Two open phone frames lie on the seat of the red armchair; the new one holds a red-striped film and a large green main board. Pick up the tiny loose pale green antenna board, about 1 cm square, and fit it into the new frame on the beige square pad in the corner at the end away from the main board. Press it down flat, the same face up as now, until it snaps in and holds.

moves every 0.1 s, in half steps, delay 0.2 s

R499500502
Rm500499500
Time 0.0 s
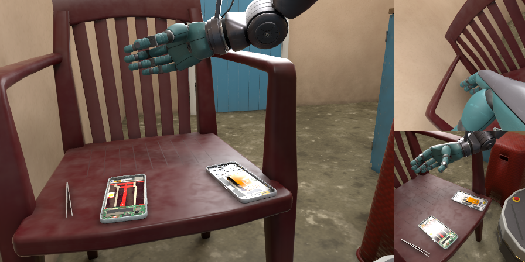C517 R473507397410517461463517591093t515490622i521603619m504605623r487605619l472601598e545480380

Ri498500500m500485501r500493502l500498501
Ri496500500m500461494r500464501l501481507
Ri495500500m501443477r501442485l504457503
Rm502450466r503441464l509441481
Rm502472471r504464462l509453467
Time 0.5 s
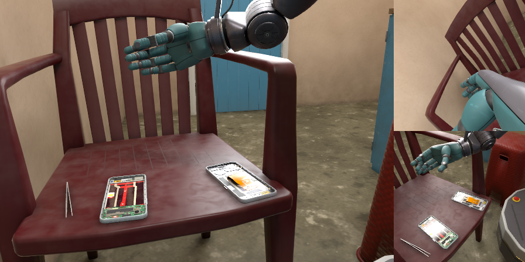C517 R473507397410517461463517591079t515490622i517603619m504565617r487568620l473580605e545480380

Rm501490485r503485473
Rm501497494l503494489
Rm500499498r500499494l502498494
R500506496506500496500t500504500i500497501
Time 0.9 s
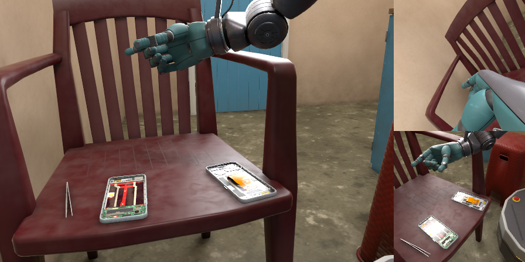C517 R473507397410517461463517592065t515490622i516603619m506536588r492532580l481533574e545480380

R498514484517500490500t500508500i499494502r500500498
R495522472531498483500t500510500i499491502
R494528460545496476500t500510499i499490502
R495530456552494473500t500509496i500491498
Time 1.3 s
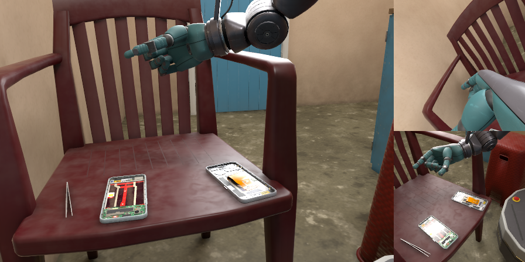C517 R473511392412531464463504593052t515499622i515595621m506536587r491532578l482532570e544480376

R498532455550492472500t500511489i500491493
R499532458549490469500t500510487i500491487
R499532462550488467500t501509489i501491486
R497532463547482464500t501509493i502490491
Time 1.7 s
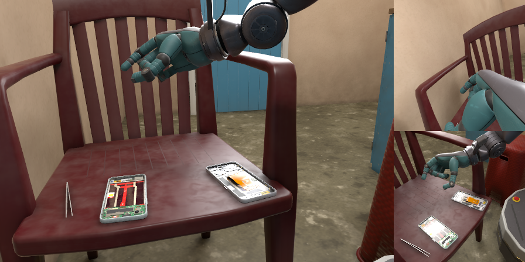C517 R473519383424561476455479587032t515513610i515583611m506536587r492532578l482532570e542480366

R493534462545478459500t501509495i502490496
R491532461540472454500t501510497i501490499
R488530462535466452500t501510499i501490500
R489522471524468460500t501511499i501490499
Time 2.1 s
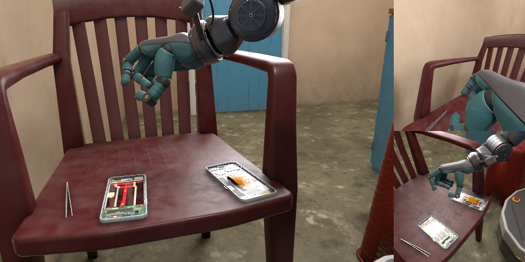C517 R473526375446583486436471571016t517523604i517572605m506536587r492532578l482532570e537477359

R494514484514478473500t500501499i500497499m500500499
R499506497511488481500t501507496i502491495m500499497r500499496l501500497
R499506497507490484500t500496500i500498499m500501500r500499500l500501500
R497504492506488487500t500499501i500499501m500501501r500500501
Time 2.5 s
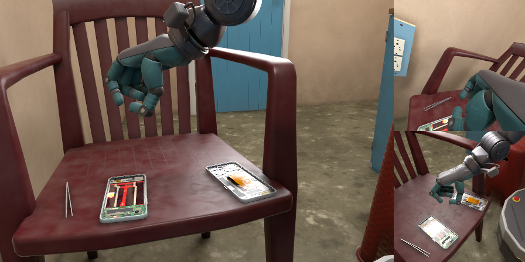C517 R472530372469595491419479555003t518531603i518563604m506536586r492531577l482532570e531473358

R497506492506488487500t500501502
R498506495505486485500t500503501
R502508496507478475500t500503498i501496498r500500499l501500500
R505512498512464464500t500499500i500501500r499500500l501500501
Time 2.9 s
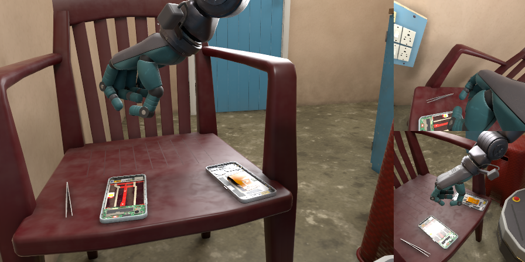C517 R472532370480598493413485546002t518533604i518562605m506537587r492531578l481533570e528472358

R514516504515454456500t500501500i500501500
R520516509514448458500
R527520512510444463500r500500499
R528522515506440468500
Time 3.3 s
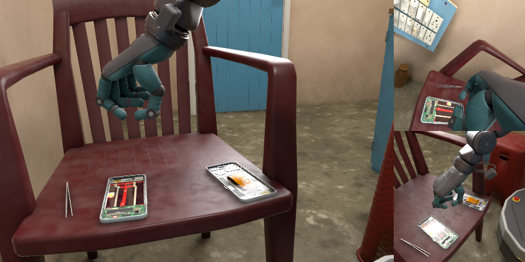C517 R476535370509600502402509516000t518534604i519562604m506537587r491531579l482532571e520468363

R531524518503436473500
R530524520500434480500
R531526523496434485500
R533528524494434489500
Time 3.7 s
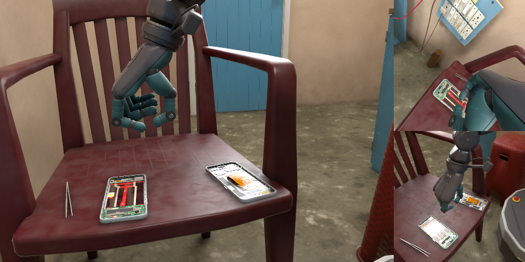C517 R484540374525596514411528465000t518534604i519562604m506537587r491532578l482532571e515470371

R535528524493432490500
R539528526490432493500
R542530528487432494500
R549532528487432494500
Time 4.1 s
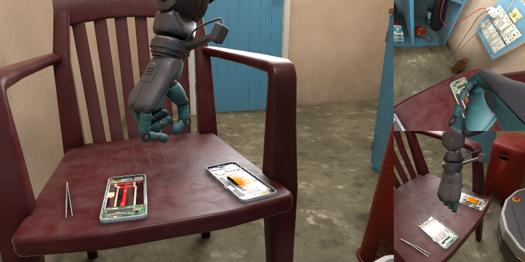C517 R491545379522596519436529429000t518534604i519562604m506537587r491532578l482532571e514475382

R554532531485434495500
R558534532484434497500
R563538535483434499500
R570542535481434498500
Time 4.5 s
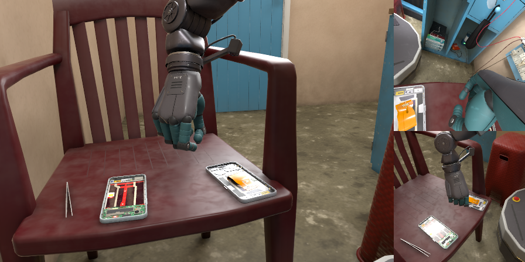C517 R503553386512598516484518403000t518534604i519562604m506537587r491532578l482532571e515483393

R569544533483440499500
R561542529484448502500
R551536523488460501500
R539530515493470501500
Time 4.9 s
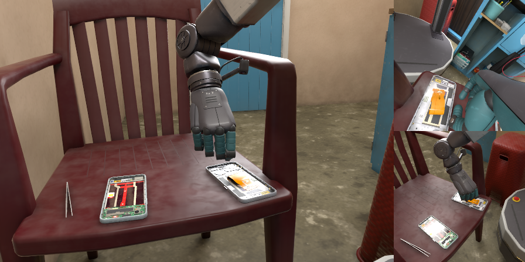C517 R516562392505600507525505403000t518534604i519562604m506537587r491532578l482532571e519494402

R522518510497482501500
R509508504
hold
hold
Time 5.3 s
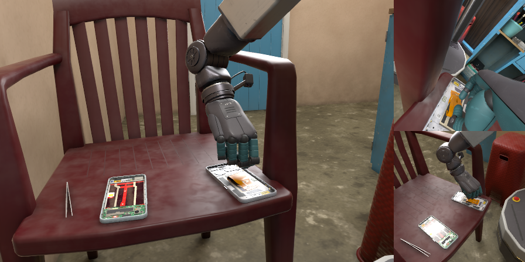C517 R520565393503600505535503407000t518534604i519562604m506537587r491532578l482532571e521498404

R508508501
R517514501
R519520502498498499500
R516524503
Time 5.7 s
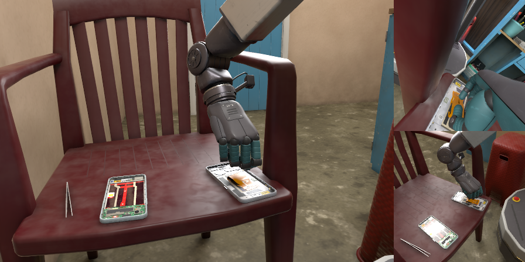C517 R523567393504600505535503407000t518534604i519562604m506537587r491532578l482532571e523499404

R512522503
R508518501
R504512502
R502510501
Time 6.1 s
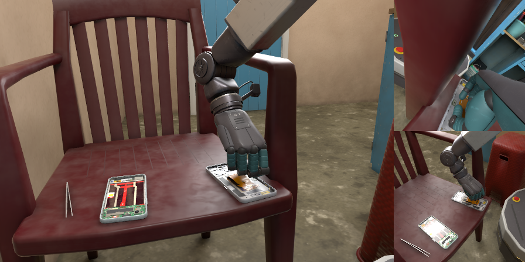C517 R525571394504600504536503407000t518534604i519562604m506537587r491532578l482532571e524503404

R502508501
R501506503
R501506503
R501508503
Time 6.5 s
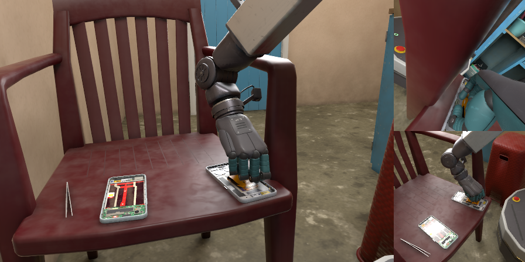C517 R525572394504600504536503407000t518534604i519561603m506537587r491532578l482532571e525505405

Ri499501502
R499506502
Rt500500501i499501503
Ri499502503
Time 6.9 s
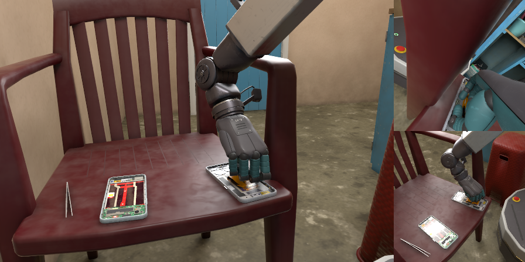C517 R525573394504600504536502407000t518534604i519560603m506537587r491532578l482532571e525505405

Rt500501501i500501503
Rt500504500i500497501
Rt500505500
Ri500496500
Rt500501500i500501501
Rt500500499i500498500m500499499r500499498l501500499
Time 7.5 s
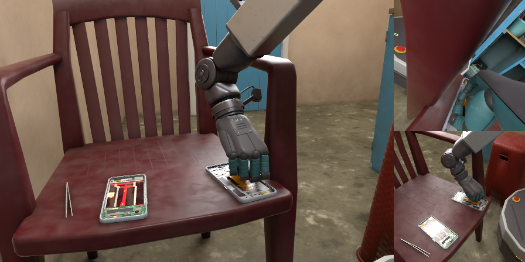C517 R525573394504600504536503407000t518537604i519558603m506537587r491532578l482532571e525505405

Rt500501498i500497499m500498496r500499496l501499496
Rt500502499m500498496
Rm500498496r500499496l502499496
Rm500498496r500499496l502500496
Rm500498496r500499496l501500496
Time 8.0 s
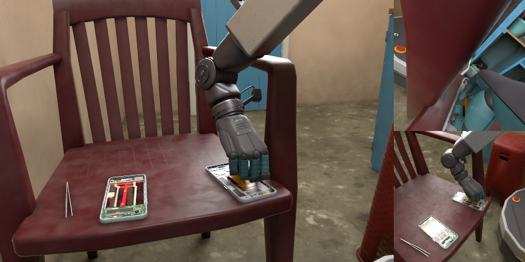C517 R525573394504600504536503407000t518537603i519557603m506534582r491530574l483531566e525505405

Rm500499496r500499496
R499504502m500500497r500499496
R499500502
R499496502m500500498r500500497l501500500
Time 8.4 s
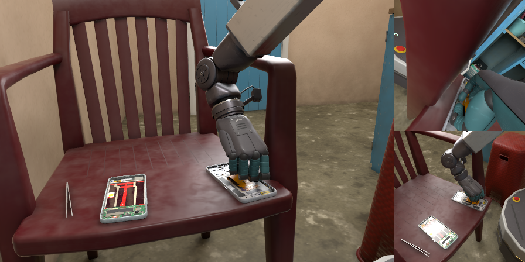C517 R525573394504600504536503407000t518537604i519558603m506533578r491529571l483531562e525505405

R499494502t500503499i501497499l501500500
R497488501i501496498
R498482499m500500499r500500497
R496478498
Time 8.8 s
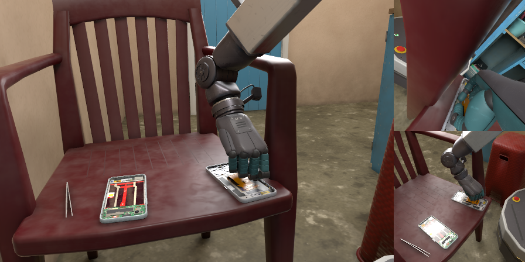C517 R525571394504600504536503407000t518537604i519557603m507533576r492529569l483531561e525504405

R495476498
R494484499
R497494501
hold
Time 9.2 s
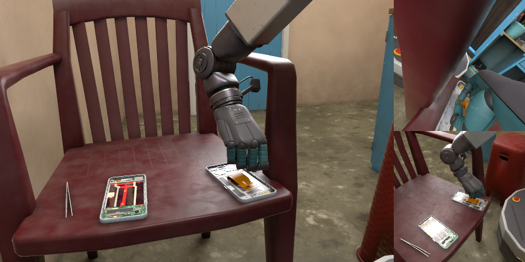C517 R524567393504600505536503407000t518537605i520557603m507533576r492529569l483531561e524500404

hold
hold
R482488496494506493500t500504497i500497499
R459472493489516486500
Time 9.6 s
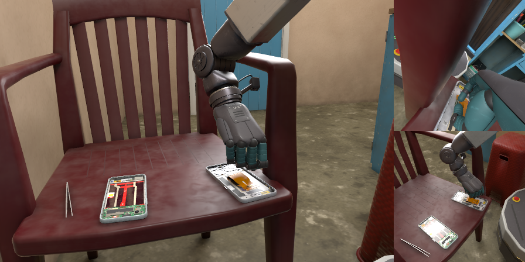C517 R524566393505600504536502407000t518538604i520555603m507533575r492529569l483531561e524499404

R435460493489534484500t500503499i500498499
R422458494491550485500
R433470499495550491500
R466488502
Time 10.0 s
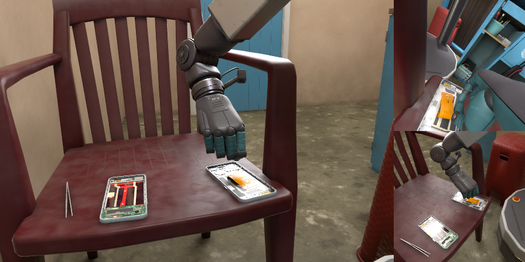C517 R510558391516599495509493401000t518541603i520554602m507533575r492529569l483531561e514496409

Ri500498499
R502500501499502502500
R502500501t500501500i500499500m500500501r500500499
R499500502500500500500l500500502
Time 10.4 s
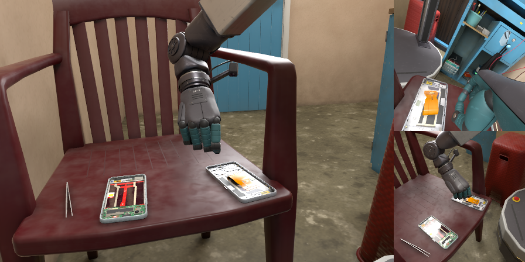C517 R508557391515599493502493400000t517541603i520553602m507533575r492529569l483531561e513495410

Rm500500502r500501500
Rl500500503
Ri500498499
Rm500501501
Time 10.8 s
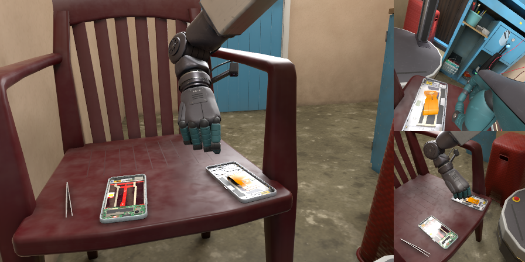C517 R508557391515599493502493400000t517541603i520553602m507533577r492530570l482531563e513495410

hold
R502498501r500500499e501500498
Re503500499
Re503502499
Re502502501
Re501504498
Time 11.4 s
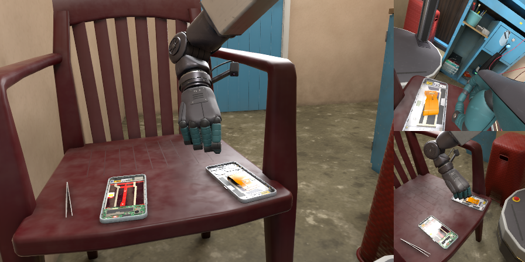C517 R508557391515599493502493400000t517541603i520553602m507534578r492530570l482531563e513495410

Re503504499
Re500502500
Re501504498
Re502504501
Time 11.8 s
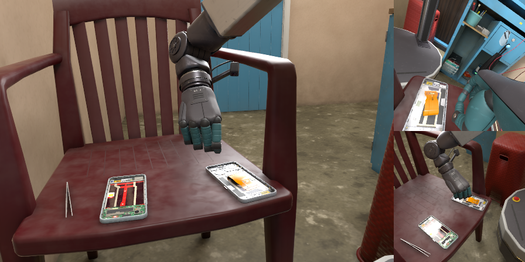C517 R508557391515599493502493400000t517541603i520553602m507534578r492530570l482531563e513496410

Re501504498
Re500504500
Re502504501
R500500500e500504500
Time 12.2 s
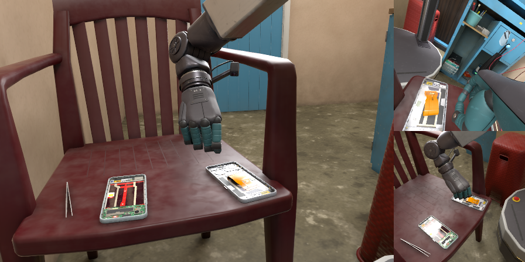C517 R508557391515599493502493400000t517541603i520553602m507534578r492530570l482531563e514496410

Re502504501
Re500504500
Re500504500
Re502506501
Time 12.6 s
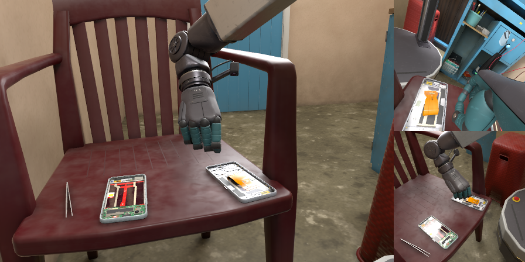C517 R508557391515599493502493400000t517541603i520553602m507534578r492530570l482531563e514497409

Re502506501
Re502506501
Re502506501
Re503508499
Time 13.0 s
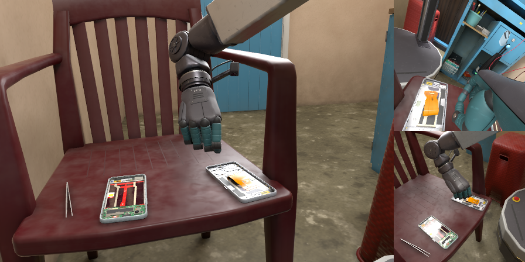C517 R508557391515599493502493400000t517541603i520553602m507534578r492530570l482531563e515499409

Re502506501
Re503508499
Re500506500
R499502502e500508500
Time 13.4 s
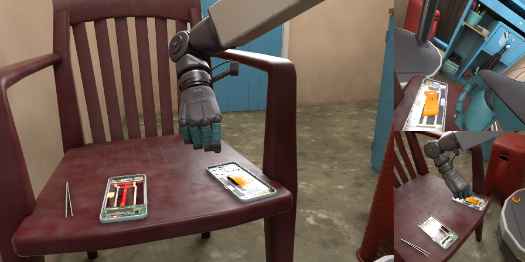C517 R508557391515599493502493400000t517541603i520553602m507534578r492530570l482531563e515500408

Re502510501
Re500506500
Re503508499
Re502506501
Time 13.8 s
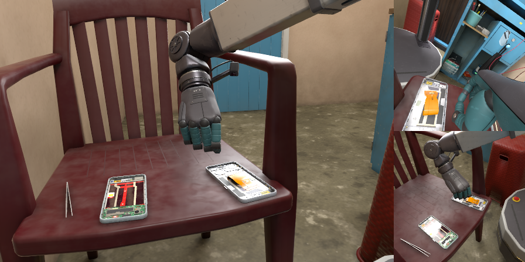C517 R508557391515599493502493400000t517541603i520553602m507534578r492530570l482531563e515501408

R500502500e501508498
Re503508499
Re500504500
Re500504500
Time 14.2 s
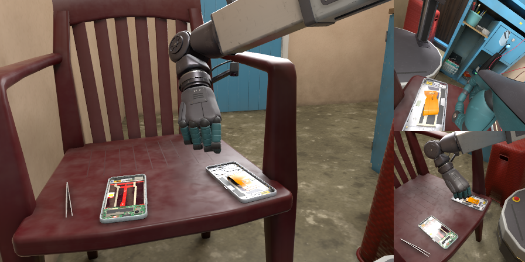C517 R508557391515599493502493400000t517541603i520553602m507534578r492530570l482531563e516502408

Re500504500
R499502502e499504502
hold
R500502500
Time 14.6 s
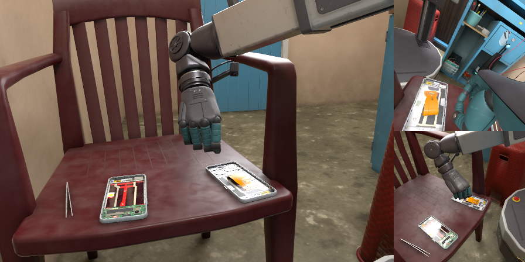C517 R508557391515599493502493400000t517541603i520553602m507534578r492530570l482531563e516503408

hold
R500502500500502500500
hold
hold
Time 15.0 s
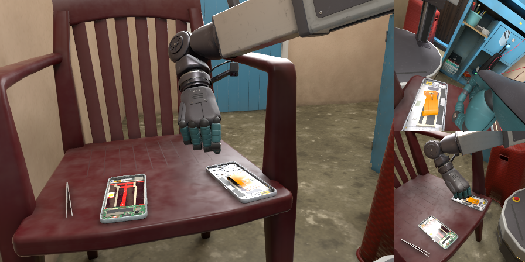C517 R508557391515599493501493400000t517541603i520553602m507534578r492530570l482531563e516503408

R507506503502494496500i500499500m500500501r499500500
R516510503506488492500t500498501i499503501m500501503r499500503l501501502
R523514503508484486500t500494502i499507502l500501504
R529516504513480482500t500493501i499508501m500501503r500501503l500501505
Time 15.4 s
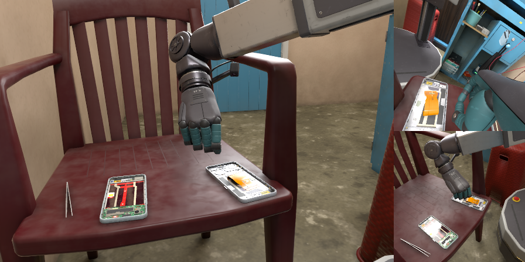C517 R509558392517598495504494400000t517541603i520553603m507534578r492530570l482531563e515504407

R531520505513476480500i499505501m500501503r500501503l500501504
R531522505513476480500m500501503r500501503
R526520505511478481500m500501503l500501502
R521518503509482484500m499501503r500500502l500501502
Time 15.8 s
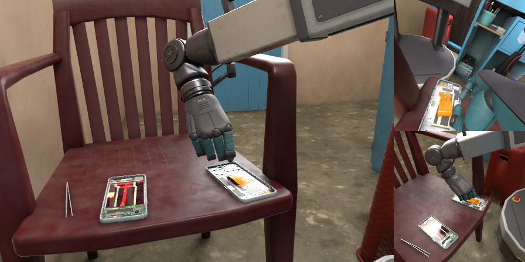C517 R516561393529595507519502402000t517534604i518561604m507535582r491531576l482532568e512507402

R514514502508486488500
R511510500505490494500m500500502
R506506501
R502502501501498498500m500500501
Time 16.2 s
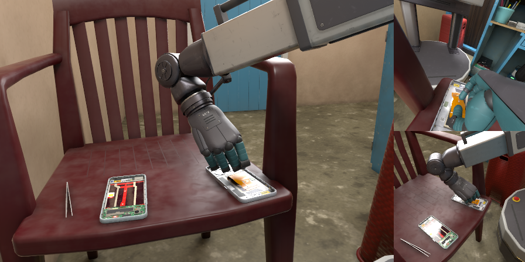C517 R520565394538591518531505405000t517534604i518561605m506536586r491531578l482533570e510511398

hold
hold
R509508504
R519514506
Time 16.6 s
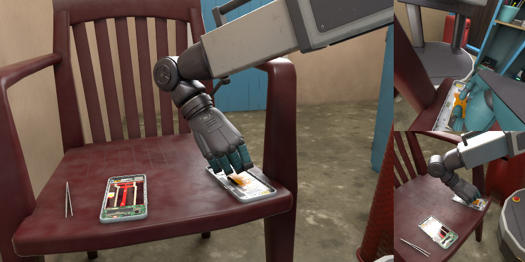C517 R521565394538590519533506406000t517534604i518561605m506536587r491531578l482533570e510511397

R522518505
R518518504
R513518506
R509518504
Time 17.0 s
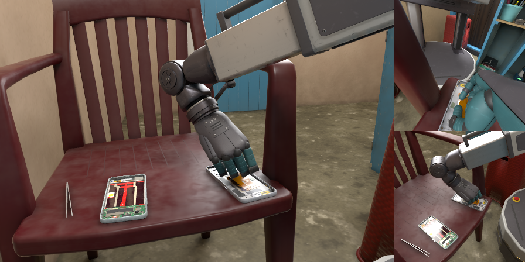C517 R525569395538590519533506406000t517534604i518561605m506536587r491531578l482533570e513514398

R505514502
R502510501
R501506503
R501506503
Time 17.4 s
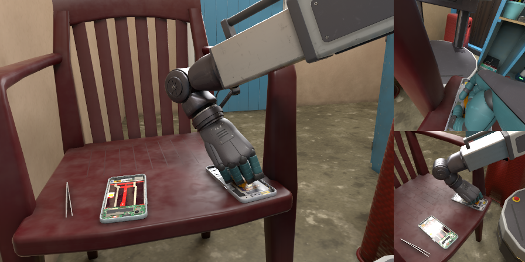C517 R526572395538590519533506406000t517534604i518561604m506536587r491531578l482533570e514517398

hold
R499506502i500501501
hold
hold
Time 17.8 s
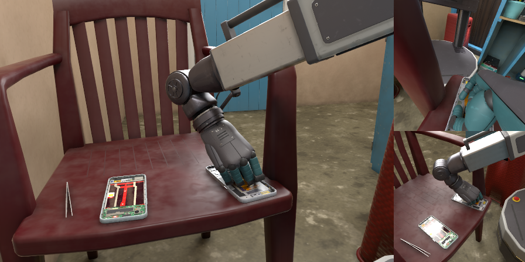C517 R526572395538590519533506406000t518534604i519561604m506536587r491531578l482533570e514517398

R501506503t500501500i500500501l501500501
Rt500505500i500496500
hold
Ri500496500
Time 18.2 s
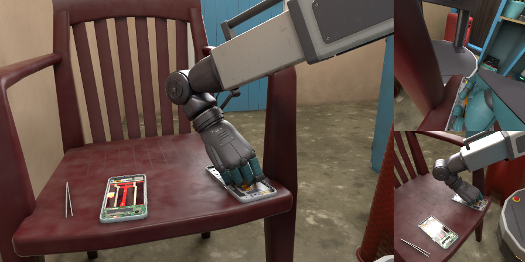C517 R526572395538591519533506406000t517535604i519559603m506536587r491531578l482533570e514517398

Rt500501500i500500501
Rt500502499i500497499m500500498r500499497l500499499
Rm500498496r500499496l501499496
Rt500503499m500498496r500499496
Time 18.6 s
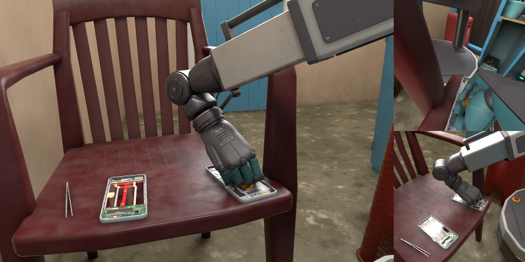C517 R526572395538591519533506406000t518537604i519557603m506536586r491531578l482532570e514517398

Rm500498496r500499496l501499496
Rm500498496r500499496l501499496
Rm500499496r500499496
Rm500499496r500499496l501500497
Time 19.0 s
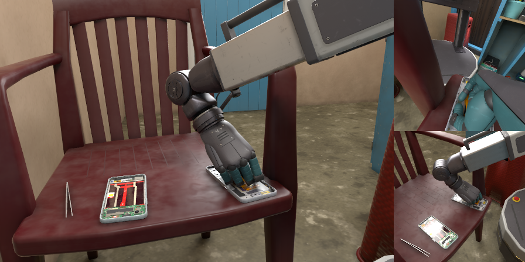C517 R526572395538591519533506406000t518537604i519557603m506533581r492530573l483531564e514517398

R500502500
R500500500m500500497r500500497
R499498502
R499494502i501496498r500500497
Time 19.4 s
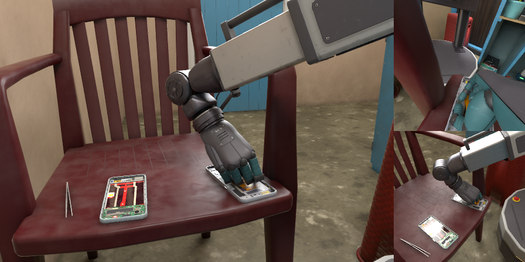C517 R526572395538591519533506406000t518537604i519557604m506533577r492529570l483531561e514517398

R500488500i500497499r500500498l500500501
R498484499m500500501r500500499l500500502
R496480500m500500502r500501500
R494476499i501497498
